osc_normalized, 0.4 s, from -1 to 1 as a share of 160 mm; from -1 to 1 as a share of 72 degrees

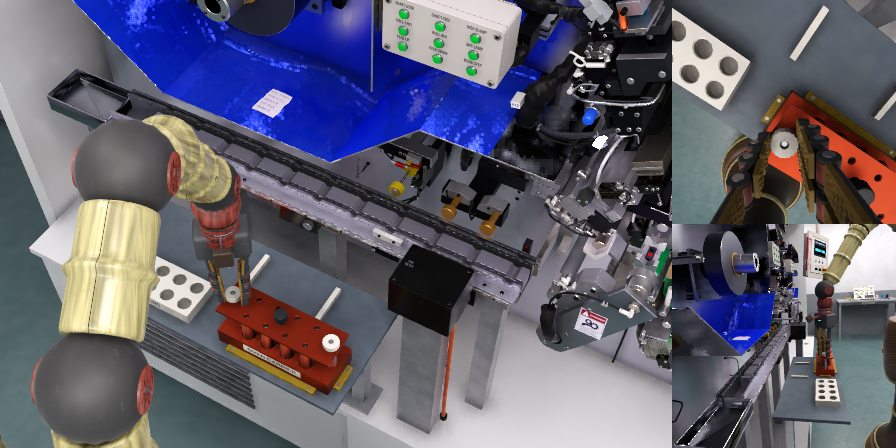R 444 361 116, 0 0 -100, 80 -60 0, 27. Base. Camera -29 -457 1428, 42 47 -78, 73 -68 -2

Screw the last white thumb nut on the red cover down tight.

[0.002, -0.006, 0.000, 0.000, 0.000, 0.000, 0.37, 0.000, 0.000, 0.000]
